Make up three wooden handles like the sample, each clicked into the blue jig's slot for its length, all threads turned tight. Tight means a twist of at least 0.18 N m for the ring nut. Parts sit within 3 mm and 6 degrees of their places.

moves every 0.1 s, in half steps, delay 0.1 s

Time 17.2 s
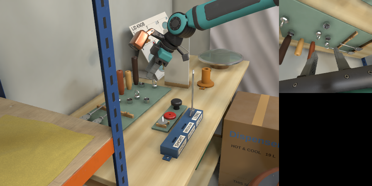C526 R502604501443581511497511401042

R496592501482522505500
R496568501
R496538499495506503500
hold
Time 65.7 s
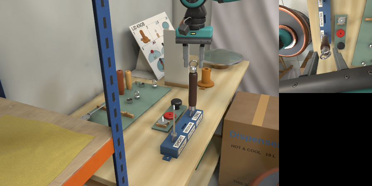C526 R540581461500600499403500523037

R502498501500344500500
R502498501500344500500
R502498501499344502500
R503498499499342502500
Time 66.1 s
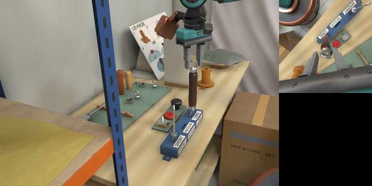C526 R540581462500600500424500435037

R503498499499342502500
R503498499500342500500
R501498498500342500500
R501498498500342500500
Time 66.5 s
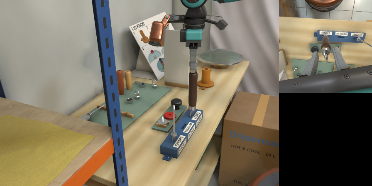C526 R540581461500600500487500401037

R500498500500342500500
R502498501500342500500
R502498501500344500500
R503498499500344500500
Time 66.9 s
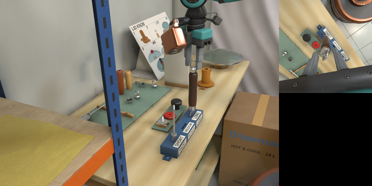C526 R540581462500600500573500431037

R503496499500344500500
R503498499500342500500
R503498499500342500500
R503498499501342498500
